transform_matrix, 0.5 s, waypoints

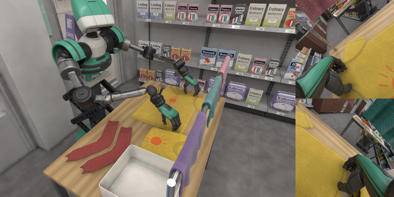R 688 -160 27, 1 0 -100, 100 0 1, 45, tips 15 17 124, 21 76 126, 4 77 125, -12 78 122, -28 79 109. L 691 217 16, 0 0 -100, -100 0 0, 45, tips 15 -17 124, 21 -77 126, 4 -77 125, -12 -78 122, -28 -80 109. Base. Camera 919 -850 666, -39 74 -55, 89 46 -2
right matrix: 0.004 1.000 0.006 0.688 1.000 -0.004 0.000 -0.160 0.000 0.006 -1.000 0.027; gripper: 0.045; thumb: 0.015 0.017 0.124; index: 0.021 0.076 0.126; middle: 0.004 0.077 0.125; ring: -0.012 0.078 0.122; little: -0.028 0.079 0.109
left matrix: -0.002 -1.000 -0.004 0.691 -1.000 0.002 0.000 0.217 0.000 0.004 -1.000 0.016; gripper: 0.045; thumb: 0.015 -0.017 0.124; index: 0.021 -0.077 0.126; middle: 0.004 -0.077 0.125; ring: -0.012 -0.078 0.122; little: -0.028 -0.080 0.109
base: 0.000 0.000 0.000

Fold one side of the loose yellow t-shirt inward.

right matrix: 0.004 1.000 0.008 0.689 1.000 -0.004 0.000 -0.160 0.000 0.008 -1.000 0.022; gripper: 0.044; index: 0.022 0.077 0.126
left matrix: -0.001 -1.000 -0.005 0.691 -1.000 0.001 0.000 0.217 0.000 0.005 -1.000 0.013; index: 0.022 -0.077 0.125; middle: 0.003 -0.077 0.125
